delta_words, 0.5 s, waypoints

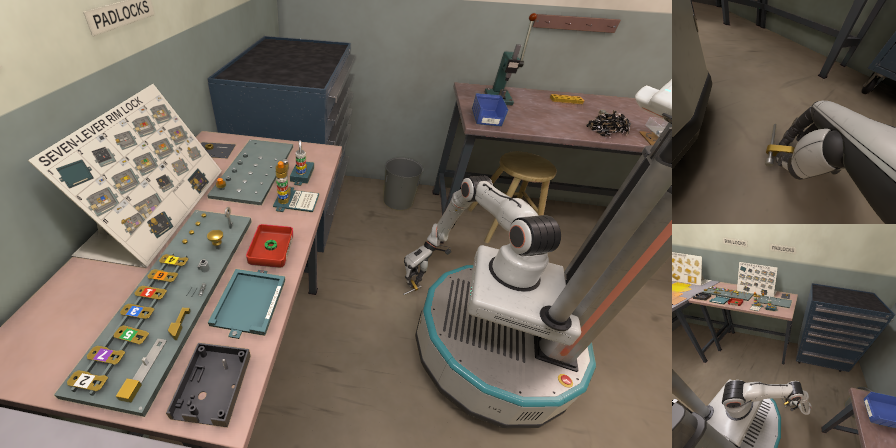R 462 1419 1205, 8 94 -33, -97 1 -23, 0, tips 20 67 174, 25 96 177, 8 62 90, -15 60 80, -31 59 73. Base. Camera 1443, 2 65 76, 100 -3 0

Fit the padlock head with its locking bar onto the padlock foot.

R up 11 tipaway 1 tipright 2t503515494i499485496m500501499r500501499l500500500 B500500500
